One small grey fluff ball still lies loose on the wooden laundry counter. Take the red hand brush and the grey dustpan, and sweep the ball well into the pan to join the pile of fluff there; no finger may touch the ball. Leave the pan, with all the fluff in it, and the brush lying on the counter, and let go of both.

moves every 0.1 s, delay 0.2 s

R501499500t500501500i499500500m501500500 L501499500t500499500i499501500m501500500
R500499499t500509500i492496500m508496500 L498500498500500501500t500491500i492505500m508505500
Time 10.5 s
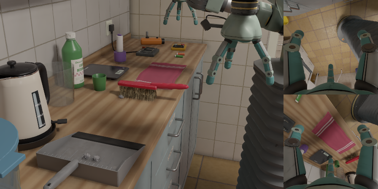C523 R544563629500600500499500400142t500418647i571541647m429541647e557528565 L559564437500600500501500600142t500582647i571459647m429459647e587528377

R498500498500500501500t500512500i490494500m510494500 L493501496501499502500t500488500i490506500m510506500
R495501495500501503500t500511500i491494500m509494500 L483504491502499505500t500489500i490505500m510506500
R492502492500501505500t500508499i491495499m509495499 L472508485504498507500t500492500i491505500m509505500
R487504489501501507500t500506500i491495500m509495500 L460512479505498510500t500494500i490505500m510506500
R483505485501501508500t500505500i491495500m509495500 L451514475506497512500t500495500i490506500m510505500
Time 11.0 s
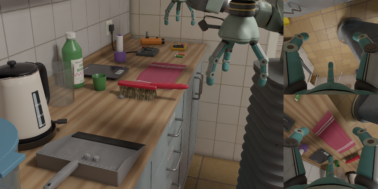C523 R543563629499600500499500400122t500431647i560534647m440534647e556528565 L555565436497600501500499600122t500569647i560465647m440466647e587528376

R478507482501502509500t500506500i490494500m510494500e495513482 L446516472506496513500t500495500i491506500m510505500
R475508480501502511500t500507500i490494500m510494500e495514479 L444516471506496514500t500493500i490506500m510506500
R473510479501502512500t500508500i490494500m510494500e495518477 L444517471506496515500t500492500i490506500m510506500
R472510478501502513500t500508500i490494500m510494500 L444517471506496515500t500492500i490506500m510506500
R471510478501503513500t500508500i490494500m510494500 L444517471506496515500t500492500i490506500m510506500
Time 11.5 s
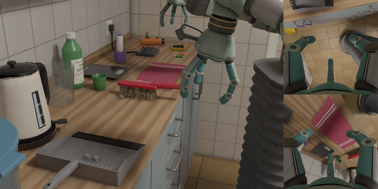C523 R534566622486599501497501400093t500441647i545526647m455526647e555532558 L534572425481598509497490599093t500559647i545474647m455474647e591536371

R471510477501503513500t500508500i490494500m510494500 L444516471506496515500t500491500i490506500m510506500
R471511477501503513500t500508500i495497500m505497500 L443516471506496515500t500492500i495502500m505503500
R471511477501502513500t500512500i495497500m505497500 L443516472507496515500t500489500i495502500m504503500
R471510477501502513500t500512500 L443517472507496515500t500488500
R471510478501502513500t500503499i493496498m507496498 L444516473507496515500t500496499i493504498m507504498
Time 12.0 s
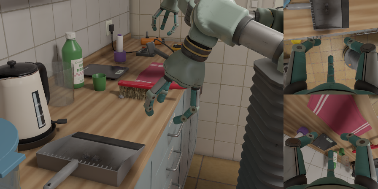C523 R521571612469595504492502400065t500454647i533519647m467519647e553542549 L510579413461591516494481598065t500546647i533481647m468481647e592545369

R471510477501502513500t500510497i484491494m516491494 L449515476507496515500t500489497i484510494m517509494
R471511478501502513500t500504499i497498499m503498499 L457513480507496517500t500496499i497502499m504502499
R471511478501502513500t500510498i494496498m506496498 L464512484507496516500t500498501i505497502m495497502
R472511478501502513500t500498502i509505503m491505503 L468511486506496513500
R473510479501502513500 L468514488504498508500
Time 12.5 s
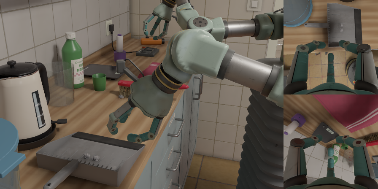C523 R508575603453588507489502401040t500467645i522513644m478513644e553558543 L488586402442579522494470595041t500533645i523487644m478487644e589554371

R475509481501502512500 L465518490
R479508484500502510500 L464523494500500502500
R482507487500501509500e509533505 L465527498
R487505490500501507500e507525506 L472526501
R491503493e506520506 L480521503
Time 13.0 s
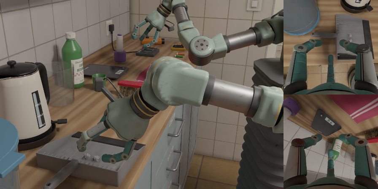C523 R497579594439579509486501401053t500465647i530517646m470517646e557576541 L474593397435572524495465594053t500535647i530483647m471483647e583560376

R496500495500500503500 L489513503
R499499498 L496506503
hold
hold
hold
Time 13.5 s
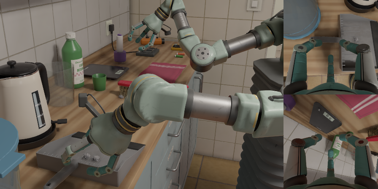C523 R493581591435576510485500401053t500465647i530517646m470517646e559583542 L466601397435572523495465594053t500535647i530483647m470483647e576564384

hold
hold
R503498502 L502497502
R504498502 L503496502
L503496502
R503498502
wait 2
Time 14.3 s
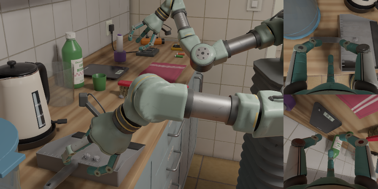C523 R493580591435575510485500401053t500465647i530517646m470517646e559583543 L466600398434572523495465594053t500535647i530483647m470483647e576564383

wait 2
R502498501e503511515
Re506519528
Re509525540
Re510524544
Re511521545
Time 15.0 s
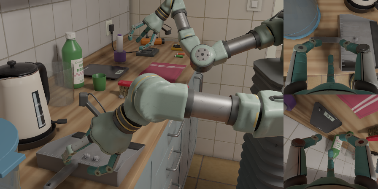C523 R493580592435575510485500401053t500465647i530517646m470517646e559586546 L466600397434572523495465594053t500535647i530483647m470483647e576563383

Re512517545
Re511511541
Re508506528
hold
hold
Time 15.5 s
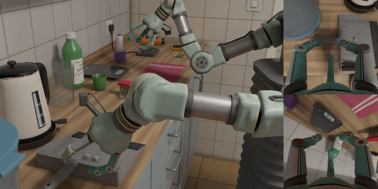C523 R493580592435576510485500401053t500465647i530517646m470517646e564594565 L466600398435572523495465594053t500535647i530483647m470483647e576564383

hold
R502498499
R504499494
R507500486500501500500
R511502474e505510498
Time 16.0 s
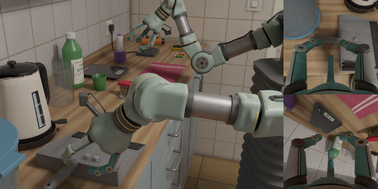C523 R493580592435576510485500401053t500465647i530517646m470517646e565595569 L466600398434572523495465594053t500535647i530483647m470483647e576564383

R514501465500502500500e512510524
R517502455e517502553
R521504446499502498500e517490565
R525509439e510478555
R527510434498502497500e501470536
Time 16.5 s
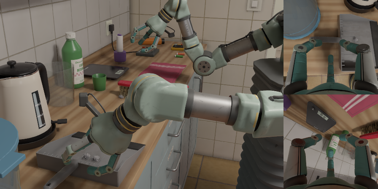C523 R497580581435575512483501401053t500465647i530517646m470517646e568598576 L466600398435572523495465594053t500535647i530483647m470483647e576564383

R527510432498502497500e492465519
R526509433498503496500e485462506
R525510438498503495500e482462497
R525511445498503493500e481465490
R525514452497503491500e483471486
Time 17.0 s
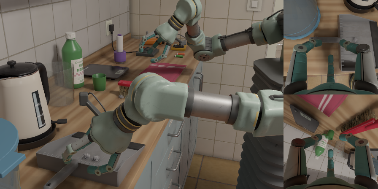C523 R507585555438577513480500402053t500465647i530517646m470517646e569586593 L467600398434572523495465594053t500535647i530483647m470483647e576563383

R526517458497503490500e485479482
R524518466497503490500e489489484
R521516474497502492500e492495484
R515512484498502494500
R509507492
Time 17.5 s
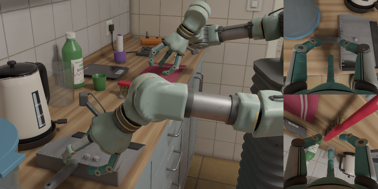C523 R517591535448584514475500403053t500465647i530517646m470517646e562573588 L466600398434572523495465594053t500535647i530483647m470483647e576563383

R505502498499500498500
hold
hold
R501499501
hold
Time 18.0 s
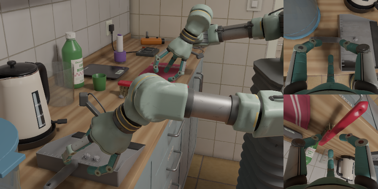C523 R521595531453587513474500404053t500465647i530517646m470517646e561573586 L466600398435572523495465594053t500535647i530483647m470483647e576564383

hold
hold
R500498500
hold
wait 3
R502503499499501498500 L497501503
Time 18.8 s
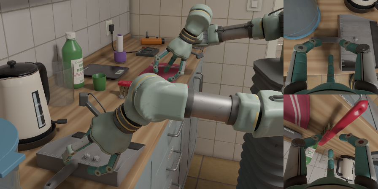C523 R521595530453587513474500403053t500465647i530517646m470517646e561573585 L466600398434572523495465594053t500535647i530483647m470483647e576564383

R502507496499503496500 L492505504
R503514494498505494500 L484511506
R502519493498505493500 L480516508500501500500
R503523494498504495500 L479518509
R502523497499502497500 L481518509
R502520499 L484516507
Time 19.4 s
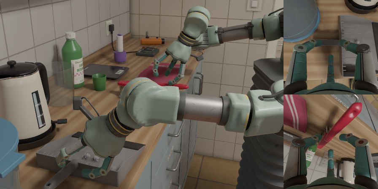C523 R521598529458590513471500404053t500465647i530517646m470517646e561575583 L463603398435572523495465594053t500535647i530483647m470483647e571564389

R503516500 L489513507
R502510500 L495508505
L500503504
hold
Rt500505500i496498500m504498500 Lt500495500i496503500m504503500
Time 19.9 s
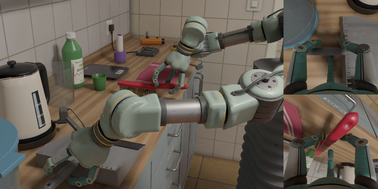C523 R522607528461591513468500405053t500465647i530517646m470517646e562582581 L454611401435572524496465594053t500535647i530483647m470483647e562564404

Rt500513500i490494500m510494500 Lt500487500i489507500m511506500
Rt500513500i490494500m510494500 Lt500487500m511506500
Rt500513500i489494500m511494500 Lt500488500i489506500m511506500
Rt500503499i497499499m503498499 Lt500497498i495503497m506503497
Rt500509495i490494494m511494494 Lt500493496i490505494m512508493
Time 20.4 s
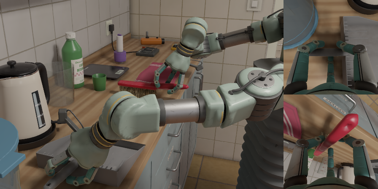C523 R522608527461591513468500405035t500475647i523513647m477513647e563582581 L454611401435572524496465594034t500524647i522488647m478487647e561564405

Rt500516491i482488488m519488488 Lt500490494i487507492m516510490
Rt500519490i478486487m522486486
Ri481487489m520487489 Lt500489495i488505495m517511491
Rt500519491i482486490 Lt500490496i488505495m516510492
Ri483486490
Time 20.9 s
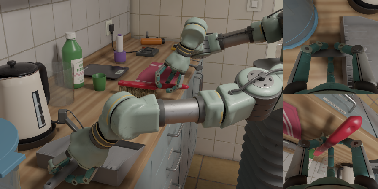C523 R522608527461591513468500405025t500479646i517511644m483511645e563583581 L454611401435572524496465594022t500519645i515493643m481489645e561564405

Rm518487489
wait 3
Ri483485489m518486489
R502497501 Lt500492497m516510492
Li492503496
Lt500492497i491504496m516511492
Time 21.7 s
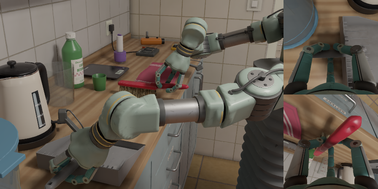C523 R522608527461591513468500405025t500479646i517511645m483511645e563583581 L454611401435572524496465594017t500516644i511495642m482489645e561564405

Ri484485489m517486489 Lt500490496i489505494m519513490
Lt500488494i487506492m521514488
Lt500487494i486507491m522515487
hold
R501498502i484484489m517485489 L505497503t500489495i488505493m521514487
R501497503 L509496507500499501500i489504494
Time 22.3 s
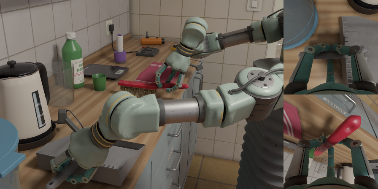C523 R522608527461591513468500405025t500478646i517511645m483510645e563582581 L454611401435572524496465594009t500512642i507498640m485489645e561564405

R501496505500499500500 L515495513500498501500m521514488
R500495507i480488488m520488488 L522494520500497501500i490504494m520514488
R500493509500498500500 L528494527500496501500t500492496i491503495m519514489
R499492513500497500500 L531494534500494501500t500492497m518513490
R498491518500496501500 L533495541500493500500t500493497i492502496m517513490
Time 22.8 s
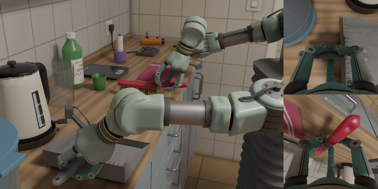C523 R522607529462591513469500405024t500478646i516510645m484511645e563582582 L458611405434572522493465594008t500511642i506498640m486489645e567567396

R496492522500495501500e508503517 L532495546501492500500t500494498i493502497m516512491
R495494525500493501500e510504518 L531496548501492500500t500495498i494501498m514511492
R494496526500492501500i482487489m518486489 L528497549501492501500t500496498i495500498m512510493
R493497526500491500500 L525497550500492501500t500497499i496499499m511509494
R492497525500490501500 L522498552500492500500t500498499i498498499m509508495
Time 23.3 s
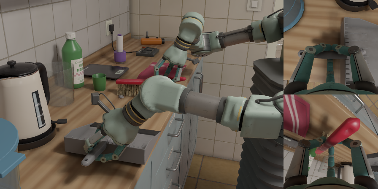C523 R520605536461591510476500403023t500479646i516511644m485511645e565582588 L470609421432572515484466592008t500511643i507499641m486489645e575568385

R491498523500490501500i482488489m518488488 L519498553500492500500t500499500i498497500m508508496
R490498519500490501500 L516498554501492500500i499497500m507507496
R490498514500490500500 L513498554501492501500
R491498510501491500500 L510500554500492500500t500499499m507507496
R493498506501492501500 L507501554500492500500m506507497e475495539
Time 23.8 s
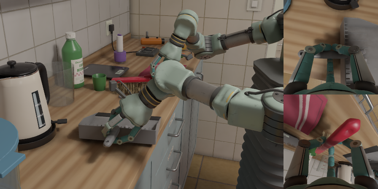C523 R516604545459591504489500401023t500479646i516511644m485511645e570586594 L477610442431572507473465590010t500512644i508498642m486489646e572569390

R494498503501494501500 L505502549500493500500i499497501m506506497e476488538
R496498501500495501500 L504502539t500499500i498497500m507507496e479484533
R497498500 L503501526500497500500t500498499i497498499m509507495e486487523
L502500513500498500500i497499499e492493514
Lt500497499m509507496e496498508
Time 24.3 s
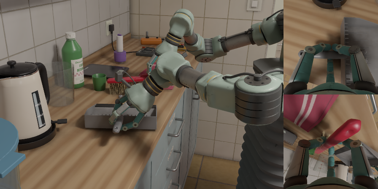C523 R512604547459591500499500400023t500479646i515511644m485511645e571589593 L479611462431572501465465587010t500512643i508497642m485489646e563566403

hold
Li497500499m510507496
Lt500498500
Lt500499500i498499500m509506496
Li499498500m507506496
L501498499t500501500i501497501m506505497
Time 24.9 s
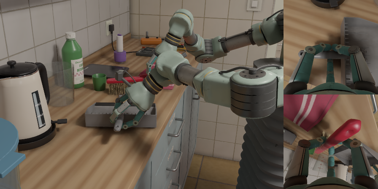C523 R512605547459591500500500400023t500479646i515511644m485511645e571590593 L479611464431572500464465587009t500512644i508498642m485489646e561564406

R502498499 L501499498t500502501i502496501m503503498
Li502497502m503503499
Li500498501
R501498499 Li498500499m505503498
Lt500499500m505503498
Lt500500501i499500500m504502499
R501498500500499500500i483486489
R497501502500496500500 Lt500501500i502498501m503502499
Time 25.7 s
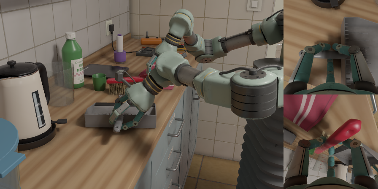C523 R512605547459591500500500400023t500479646i515511644m485511645e571590593 L479612463431572500464465587012t500513645i509496643m485489647e561564406

R493504503500492500500 Lt500501500i503498501m502502499
R492506496500491501500e501518483 Li503497501
R494505486500491501500e498517477 Lt500501501i502497502
R498503476e494512474 Lt500501501i502497502m502502499
R502501471 Li501498501
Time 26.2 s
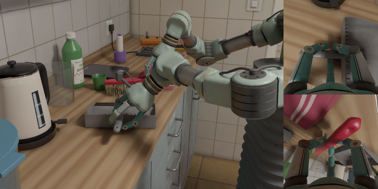C523 R510606547459591497508500400023t500479646i515511644m486511644e572593591 L479612463431572500464465587016t500514645i512494645m484489647e561564406

R504499469 Lt500501500m502503499
R504498468
R504498468m516488490 Li501499500
R505498466 Lm502502499
R505497464
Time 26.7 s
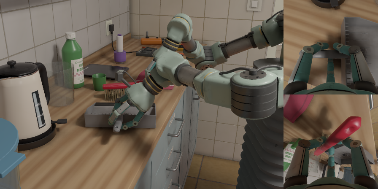C523 R510607535459591496511500401023t500479646i516511644m486511644e569595582 L479612463431572500464465587018t500516646i514493646m484490647e561564406

R505495461 Li499500500m503502499
R505495459 Lt500499500
R505495458 Lm504503498
R505496457
R505496458499499500500i484484489m518490490e492494467 Lm503502499
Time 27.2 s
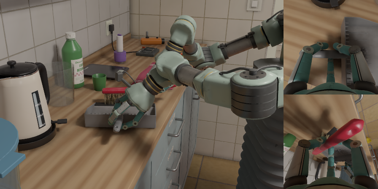C523 R511607520459591496511500401023t500479646i515512644m485510644e565594572 L479612463431572500464465587018t500516646i514492646m484490647e561564406

R505497463
R504497472 Lt500501500m502502499
R503498483 Li500499500
R502498492
hold
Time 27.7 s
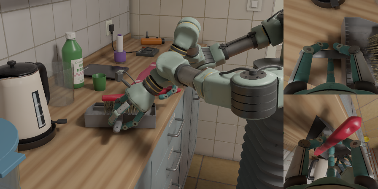C523 R513606504459591495512500401022t500479646i516511644m486511644e562591560 L479612463431572500464465586018t500516646i514492646m484490647e561564406

hold
hold
R502498501500500500500i483485488m515489490
Lt500499500
R502495506
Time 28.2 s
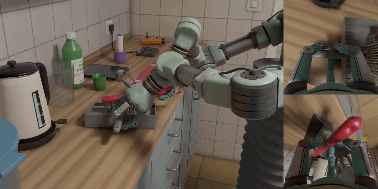C523 R513606503459591495512500401022t500479646i516511644m487511644e562591558 L479612463431572500464465587018t500516646i514492646m484490647e561564406

R502493512500501500500 Le498497503
R502491524500503500500
R503491534500504500500 Le498492502
R504493543500506500500 L502499501t500501500
R504496547500506500500
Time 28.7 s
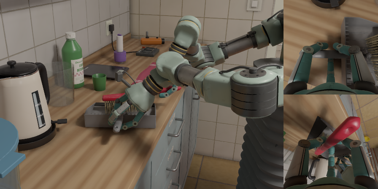C523 R513605507460591496510500400022t500478646i516510644m487511644e562590561 L479612463431572500464465587018t500516646i514492646m484490647e561563406

R503500544500507500500m513487491
R503502539500506500500 L501499500
R503504532500505500500 L501499500t500499500
R503505527500504501500 Li499500500
R502506522501503501500 L502499500t500501500i501499501m502501499
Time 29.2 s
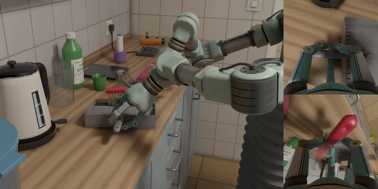C523 R514604524460592499502500400022t500478646i516510644m487511644e564590574 L479612463431572500464465587018t500517646i514492646m484490647e561562406

R502506518 L502499500t500501500
R502504512 Lm502502499
R502502506500501500500 Lm503502499
Rm512486491
R501499500
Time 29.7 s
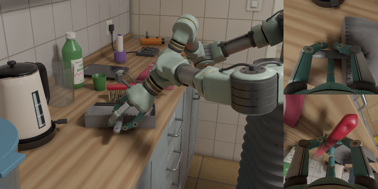C523 R514607532459591501498500400022t500478646i516510644m487511644e568593581 L479612463431572500464465587019t500517646i515491647m484490647e561562406

Lm503503498
R501498500i483488489m512488492 Lt500501500i501499500m503502498
Rt500509496i491494496m506493497 Lt500509500i509495499m495498498
Rt500499500i500499500m500500501 Lt500516500i517490499m487493498
Rt500498500i501500500m499501500 Li514492500m485492499
Rt500498500i502501500m498501500 Li507496500m488493499
